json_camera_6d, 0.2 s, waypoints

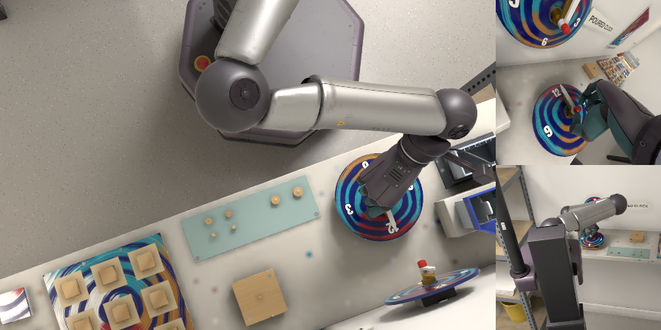R 235 53 1245, -5 17 98, -64 75 -16, 10, tips 17 29 107, 18 64 107, 7 44 70, -10 42 61, -22 40 55. Base. Camera 1320, 1 -13 -99
{"arm": {"position": [0.235, 0.053, 1.245], "rotation": [0.770, 0.634, -0.073, -0.637, 0.755, -0.158], "gripper": 0.010, "thumb": [0.017, 0.029, 0.107], "index": [0.018, 0.064, 0.107], "middle": [0.007, 0.044, 0.070], "ring": [-0.010, 0.042, 0.061], "little": [-0.022, 0.040, 0.055]}, "base": [0.000, 0.000, 0.000]}

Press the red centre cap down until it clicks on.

{"arm": {"position": [0.235, 0.052, 1.240], "rotation": [0.770, 0.634, -0.075, -0.638, 0.760, -0.126], "gripper": 0.010, "thumb": [0.017, 0.029, 0.107], "index": [0.018, 0.064, 0.107], "middle": [0.007, 0.044, 0.073], "ring": [-0.010, 0.042, 0.063], "little": [-0.021, 0.038, 0.057]}, "base": [0.000, 0.000, 0.000]}
